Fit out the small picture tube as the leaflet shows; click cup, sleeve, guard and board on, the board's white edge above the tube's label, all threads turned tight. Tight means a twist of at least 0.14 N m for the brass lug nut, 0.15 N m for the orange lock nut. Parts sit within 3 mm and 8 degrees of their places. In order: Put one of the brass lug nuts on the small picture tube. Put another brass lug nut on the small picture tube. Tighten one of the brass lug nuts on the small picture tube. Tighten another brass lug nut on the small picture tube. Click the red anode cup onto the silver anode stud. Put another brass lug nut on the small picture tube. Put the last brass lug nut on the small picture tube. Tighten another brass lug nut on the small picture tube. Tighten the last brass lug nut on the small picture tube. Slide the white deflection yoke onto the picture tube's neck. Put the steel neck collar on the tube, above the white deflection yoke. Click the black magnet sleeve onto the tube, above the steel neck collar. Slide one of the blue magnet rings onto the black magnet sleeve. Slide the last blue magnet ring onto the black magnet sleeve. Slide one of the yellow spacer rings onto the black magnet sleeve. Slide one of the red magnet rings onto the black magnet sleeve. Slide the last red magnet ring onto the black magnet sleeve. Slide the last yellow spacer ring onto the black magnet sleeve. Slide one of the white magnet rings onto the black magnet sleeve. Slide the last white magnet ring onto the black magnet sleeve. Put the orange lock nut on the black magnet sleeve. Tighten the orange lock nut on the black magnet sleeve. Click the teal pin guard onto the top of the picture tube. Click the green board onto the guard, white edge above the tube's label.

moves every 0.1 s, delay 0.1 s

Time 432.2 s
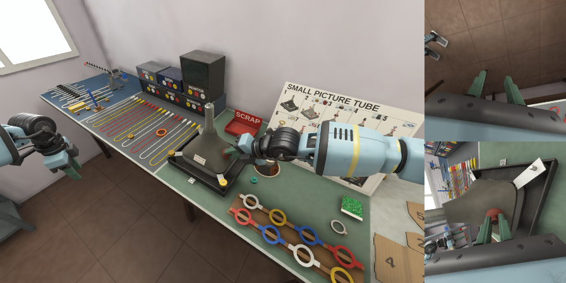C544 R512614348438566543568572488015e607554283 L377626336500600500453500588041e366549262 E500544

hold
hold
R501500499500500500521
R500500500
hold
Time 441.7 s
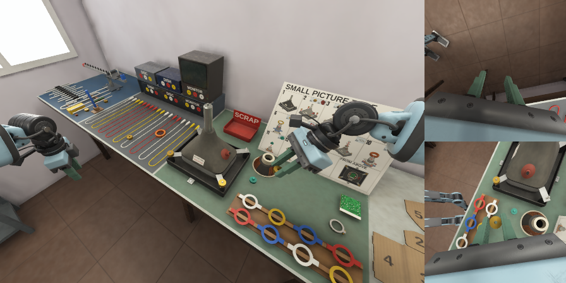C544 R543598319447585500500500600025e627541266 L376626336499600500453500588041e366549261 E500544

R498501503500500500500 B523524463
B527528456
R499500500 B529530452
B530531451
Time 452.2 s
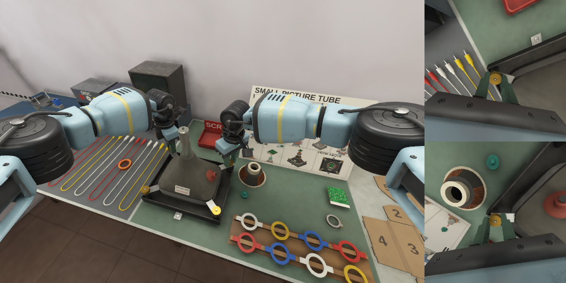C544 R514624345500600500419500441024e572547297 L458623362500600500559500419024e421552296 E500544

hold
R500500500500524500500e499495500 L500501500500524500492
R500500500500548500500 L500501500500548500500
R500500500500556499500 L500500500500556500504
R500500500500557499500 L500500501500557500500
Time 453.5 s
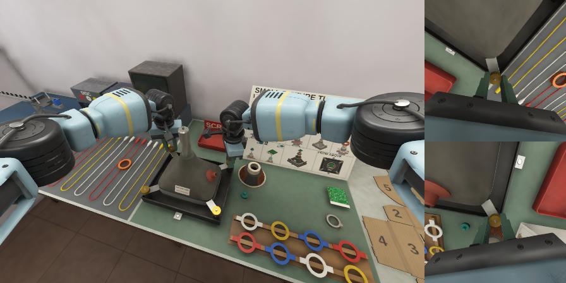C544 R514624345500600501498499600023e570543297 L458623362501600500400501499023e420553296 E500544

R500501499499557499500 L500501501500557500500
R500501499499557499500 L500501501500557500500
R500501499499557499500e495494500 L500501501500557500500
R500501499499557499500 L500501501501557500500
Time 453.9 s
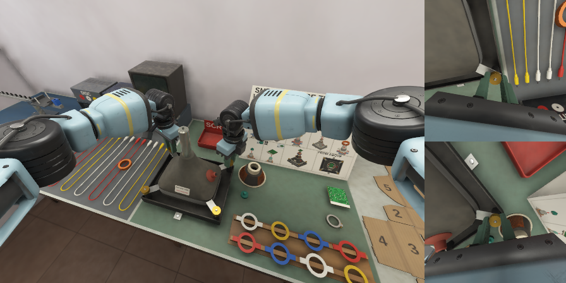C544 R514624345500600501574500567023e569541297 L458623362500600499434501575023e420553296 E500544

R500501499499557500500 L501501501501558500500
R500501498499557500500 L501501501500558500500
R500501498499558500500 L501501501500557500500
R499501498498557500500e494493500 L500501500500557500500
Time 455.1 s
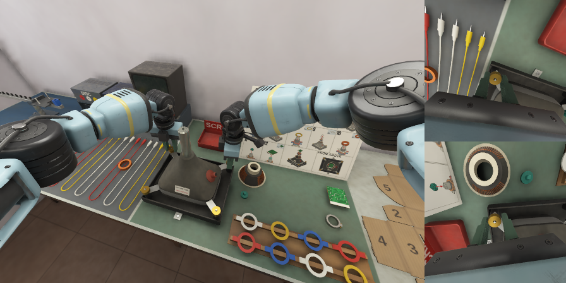C544 R514624345500600500479500402033e563532297 L458624362500600500597500477031e421554296 E500544

R500500500500477500500e506508501 L501499501500477500500
R500500500500456501500 L501499500500455500500
R501500500500447501500 L500500500500446500500
R500499501501445501500 L499499501500445500500
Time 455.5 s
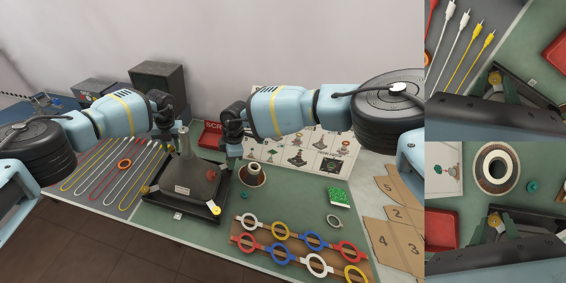C544 R514624345500600500521500402033e565535297 L459623362500600500598500520033e421554296 E500544

R500500500501445500500 L500500500500445500500
R501500500500445500500 L501500500500445500500
R500500500500445501500 L500500500500445500500
R500500500500445501500 L500500500500445500500
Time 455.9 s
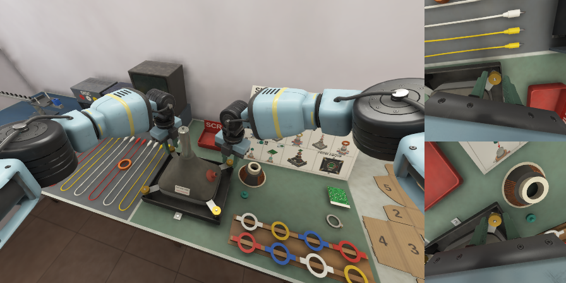C544 R515624345500600499586500450033e567538297 L459623362500600499551500586033e421554296 E500544

R500500500500445501500 L500500500501445500500
R500501500500445500500e501503500 L500501500501446500500e499496500
R500500501501445501500 L499500500500445500500
R500499501501445501500 L500499500500445500500
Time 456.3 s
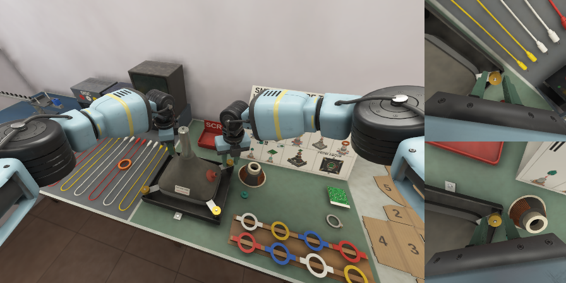C544 R514624345500600500595500530033e568541297 L458623362500600500472500596033e420553296 E500544

R501501500500445500500 L500501500500445500500
R500501499500445500500 L500501500500445500500
R499500500500445501500 L500500500500445500500
R500499500500445501500e501501500 L500499500500445500500
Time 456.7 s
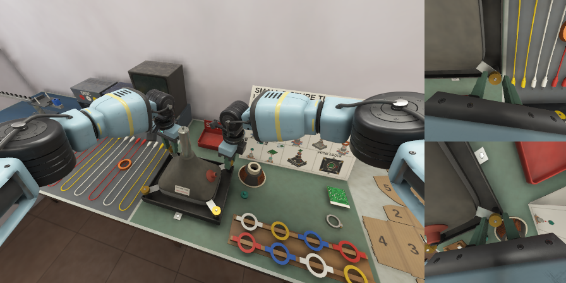C544 R515624345500600500542500591033e570543297 L458624362500600500410500544033e421553296 E500544

R501500500500445500500 L500500500500445500500
R500500500500445500500 L500500500500445500500
R500501500500445501500 L500501500500445500500
R500500501500446501500 L500500500501446500500
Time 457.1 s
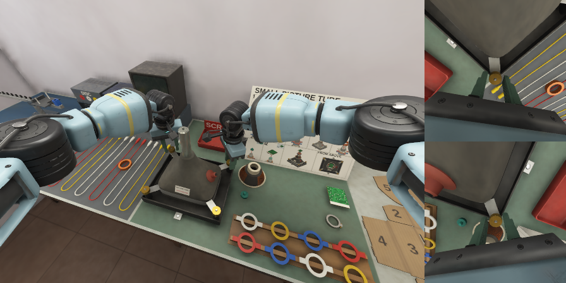C544 R514624345501600500461500592033e570544297 L458624362500600500407500463033e421553296 E500544

R500500500500446500500 L500500500500446500500
R500500500500445500500 L500500500500445500500
R500500500500445501500e501500500 L500500500500445500500
R500500500500445501500 L500500500500445500500
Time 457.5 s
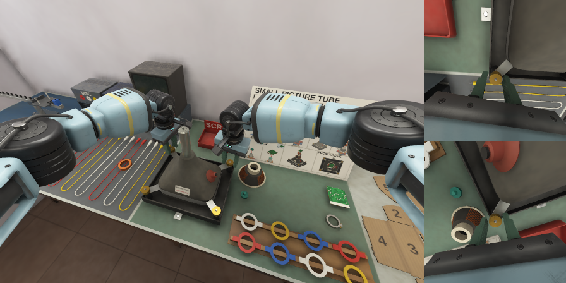C544 R515624345500600500406500534033e571546297 L459624362500600500465500407033e421553296 E500544

R500500500500445500500 L500500500500445500500
R500501500500447500500 L500500499500447500500e501496501
R500500500500459501500 L500500499500459500500
R500499500500473501483 L500500500500473500483
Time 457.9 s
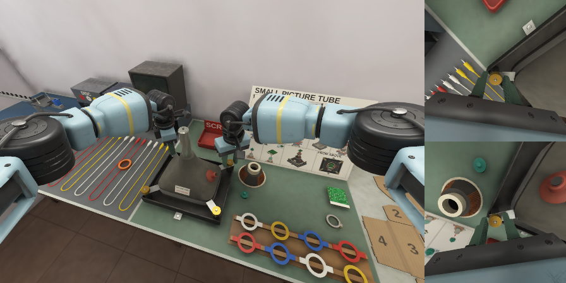C544 R514624345500600500410500457033e571547297 L458624362500600500542500409033e421552296 E500544

R500500500500487500500 L500500500500486500500
L500500500500496500500
hold
hold
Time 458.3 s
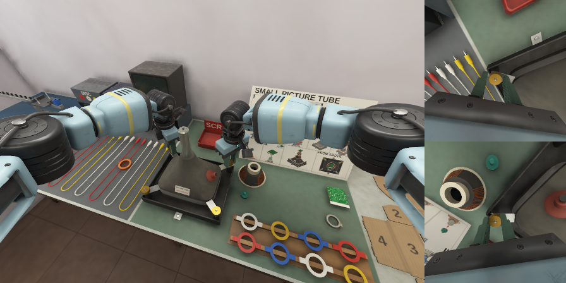C544 R514624345500600500419500442023e572547297 L458624362500600500557500418033e421552296 E500544

R500500500500500500504
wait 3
L500500501500500500504
hold
hold
R500500500500524500500 L500500501500524500500
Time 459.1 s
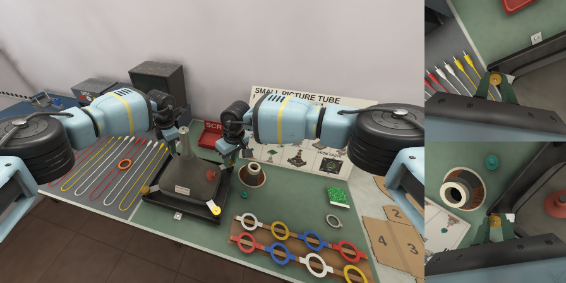C544 R514624345500600500419500442023e572548297 L458624362500600500557500418023e421552296 E500544

R500500500500548499500 L500500501500548500500
R500500500500556499500e499495500 L500500501500557500500
R500500500500556499500 L500500501500557500500
R500500500500557499500 L500500501500558500500
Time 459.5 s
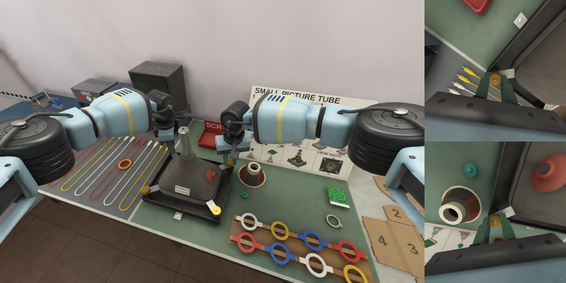C544 R514624345500600500400500494023e571547297 L458624362500600500505500400023e421552296 E500544

R500500500500557499500 L500500501500558500500
R500500500499557499500e497495500 L500500501500558500500
R500500500499557499500 L500500501500557500500
R500500500499557499500 L500500501500558500500
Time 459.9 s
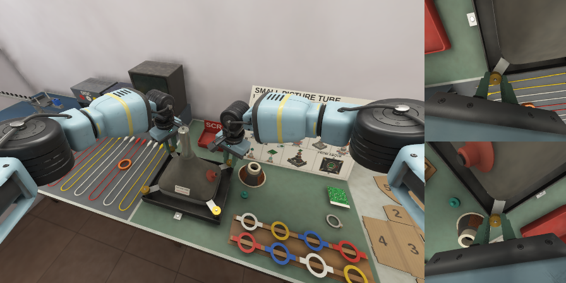C544 R514624345500600501430499572023e571545297 L458623362500600500427500431023e420553296 E500544

R501500500499557499500 L500500501500558500500
R501500500499558499500 L500500501500558500500
R501500499499558499500e497494500 L500500501500558501500
R500500499499557499500 L500500500500557501500
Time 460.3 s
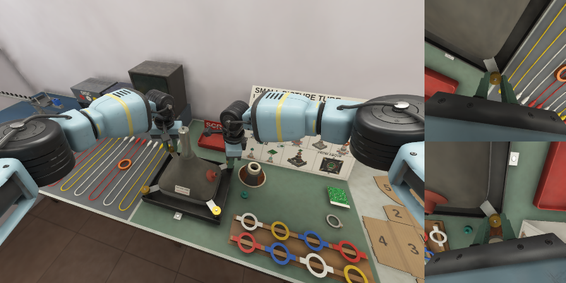C544 R514624345500600501510499600023e570544297 L458623362501600500401501510023e420553296 E500544

R500500499499556499500 L500500500500557500500
R500501499499557499500 L500500501500558500500
R500501499499557500500 L500500501500557500500
R500501499499557500500e497494500 L500500501500557500500
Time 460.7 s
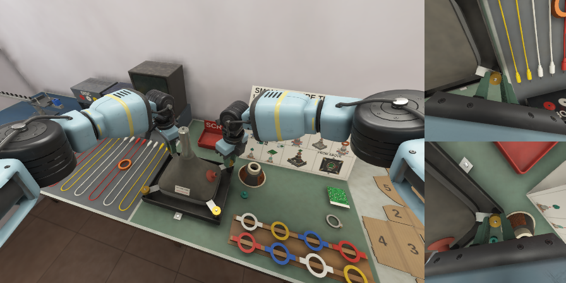C544 R514624345500600500582500558023e569542297 L458624362500600500443501582023e421554296 E500544

R500501499499557499500 L500500501500557500500
R500501498499557499500 L500500500500557500500
R500501498499557500500 L500500501500557500500
R499501498499556500500 L500500501500556500500
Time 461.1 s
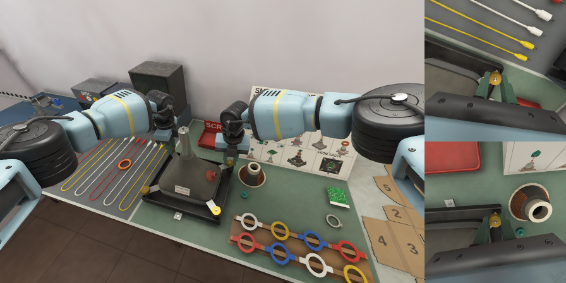C544 R515624345500600501597500475023e568540298 L458624362500600500526500597023e421554296 E500544

R499501498499557499500 L500500501500557500500
R499501498499557500500e494491500 L500500501500557500500
R499501498498557500500 L500500501500557500500
R499501498498557500500 L500500501500557500500
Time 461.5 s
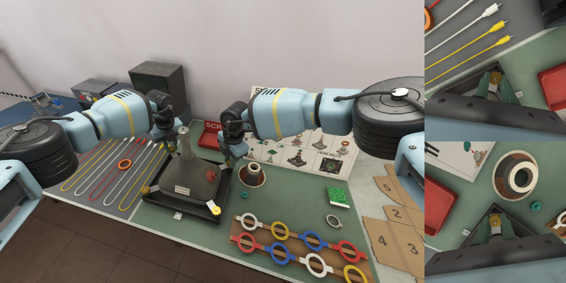C544 R515624345500600501545501411023e567536297 L458624362500600499590500544023e421554296 E500544

R499501499499552500510 L500500501500553500510
R499501499499531500500 L500500501500532500500
R499500500499505500500 L500501500500505500500
R500499500500477500500 L500500499500476500500e500496500
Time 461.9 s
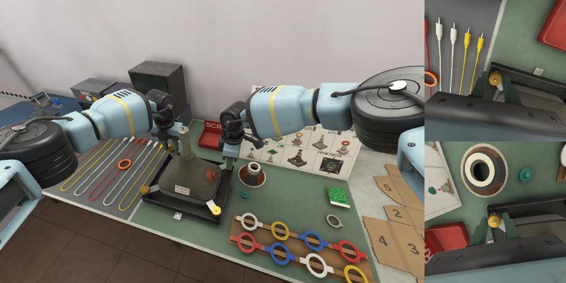C544 R514624345500600501477500403033e565534297 L458623362500600500597500475033e421554296 E500544

R500500500500456500500 L500500499500455500500
R501500500500447501500 L500500500500447500500
R500501500500445501500 L501501500500445500500
R500500500500445500500 L500500500500445500500
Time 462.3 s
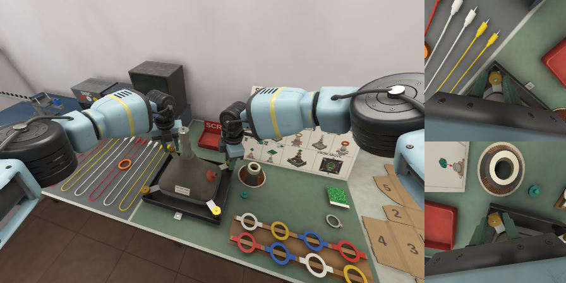C544 R514625345500600500531500405033e566537298 L458624362500600500595500530033e421554296 E500544

R500500500500445500500 L500500500500445500500
R500500500500445501500 L500500500500445500500
R500500500500445501500 L500500500500445500500
R501500500500445501500e502502500 L500500500500445500500
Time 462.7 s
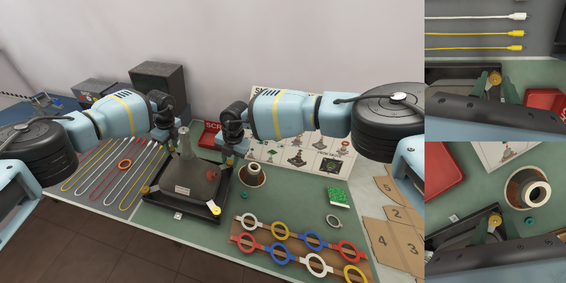C544 R514624345500600499591500458033e568540298 L459624362500600499542500591033e421554296 E500544

R501500501501445501500 L500500500501445500500
R500500501501445501500 L500500500501445500500
R500500500500445500500 L500500500500445500500
R500500500500445500500 L500500500500445500500e500496500
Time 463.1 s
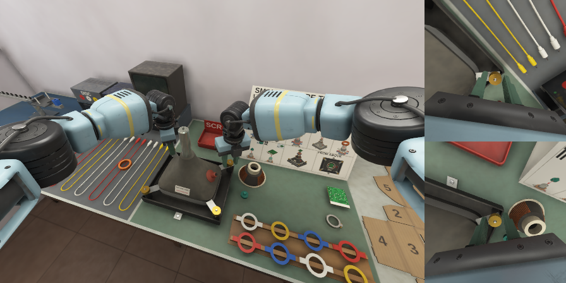C544 R515624345500600500592500539033e569541297 L458624362500600500461500592033e420554296 E500544

R500500500500445501500 L500500500500445500500
R500500500500445501500 L500499501500445500500
R499500500500445501500 L500500500500446500500
R500500500501445500500 L500500500500445500500
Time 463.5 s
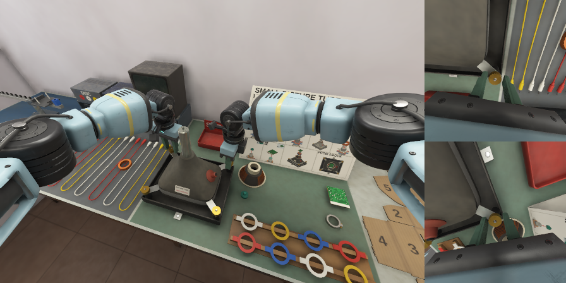C544 R514624345500600500533500594033e570544297 L458624362500600500406500534033e421553296 E500544

R500500500501446500500e501500500 L500500500501445500500
R500500500500445501500 L500500500501445500500
R500500500500445501500 L500500500500445500500
R501500500500445500500 L500500500500445500500
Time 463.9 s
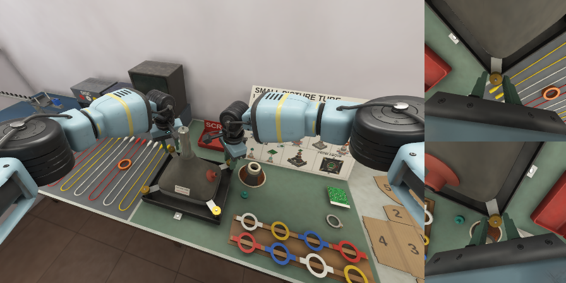C544 R514624345500600500452500588033e571545297 L459624362500600501412500453033e420553296 E500544

R500500500500445500500 L500500500500445500500
R500500500500446500500 L499500500500445500500
R500500500500445500500e500500500 L500500500500445500500
R500500500500445501500 L501500499500445500500e501496500
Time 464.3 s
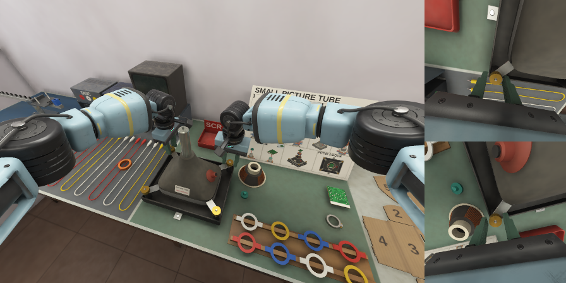C544 R515624345500600500403500525033e571547297 L458623362500600500475500403033e421553296 E500544

R500500500500448501500 L500500499500448500500
R500500500500459500500 L500500500500459500500
R500501500500472500483 L500501500500472499483
R499500500500486500500 L500500500500487499500
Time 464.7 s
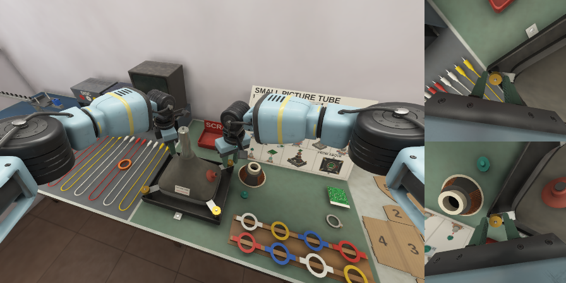C544 R515624345500600500412500452033e572547297 L458624362499600500547500412033e421552296 E500544

L500500500500497500500
hold
R500500500500501500500
hold
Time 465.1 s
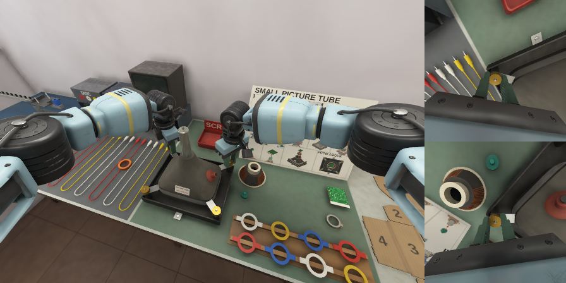C544 R514624345500600500419500442023e571547297 L458624362500600500557500418023e421552296 E500544

R500500500500500500504 L500500500500500500504
hold
hold
R500500500500524500500 L500500501500524500500
R500500500500548500500 L500500501500548500500
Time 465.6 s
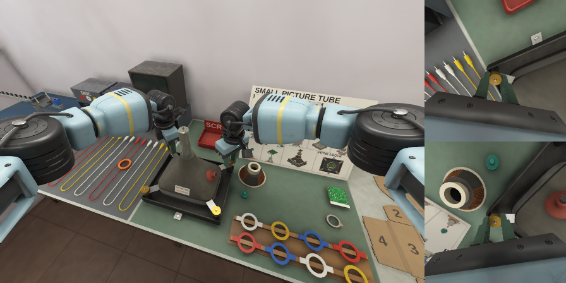C544 R514624345500600500416500446023e572547297 L458624362500600500553500415024e421552296 E500544

R500500500500556500500 L500500501500556500500
R500500500500557499500e498494500 L500500501500557500500
R500500500500557499500 L500500501500558500500
R500500500499557499500 L500500501500558500500
